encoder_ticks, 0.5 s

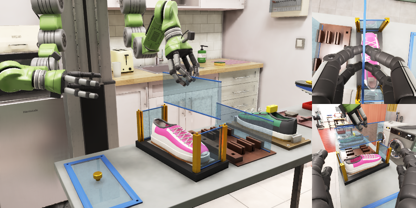R joints 26 -1 41 62 124 -121 51, 559 -160 272, 34 93 -15, 94 -35 0, 126, tips 19 -74 147, 18 74 147, -18 74 147, -18 -74 147. L joints -10 6 58 59 32 -117 142, 658 127 271, 48 4 -88, 9 -100 1, 0, tips 18 6 145, 18 -7 146, -18 -7 146, -18 5 146. Torso joints 828. Base. Camera 1422 -411 448, -85 46 -27, 48 88 -2
2349,2032,2509,2754,3457,674,2630,126,19,-74,147,18,74,147,-18,74,147,-18,-74,147,1936,2120,2705,2721,2415,722,3665,0,18,6,145,18,-7,146,-18,-7,146,-18,5,146,828,0,0,2048

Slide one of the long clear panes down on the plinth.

2349,2030,2515,2752,3457,674,2631,126,19,-74,147,18,74,147,-18,74,147,-18,-74,147,1807,2178,2675,2659,2330,742,3785,0,18,-22,127,18,32,115,-18,35,114,-18,-35,114,827,0,0,2048
